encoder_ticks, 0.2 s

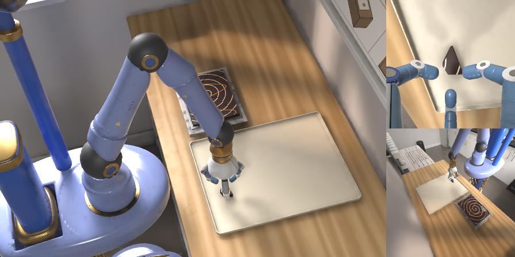R joints -20 28 -28 134 31 24 7, 386 -30 889, 0 0 -100, 75 -67 0, 38, tips 0 -27 132, 24 13 133, -23 14 132. Torso joints 578. Base. Camera 118 -1040 2428, 12 63 -77, 96 -28 -8
1826,2363,1734,3570,2404,2324,2133,38,0,-27,132,24,13,133,-23,14,132,578,0,0,2048

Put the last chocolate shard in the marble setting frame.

1846,2385,1760,3566,2424,2304,2116,36,0,-26,132,23,13,133,-22,13,132,578,0,0,2048
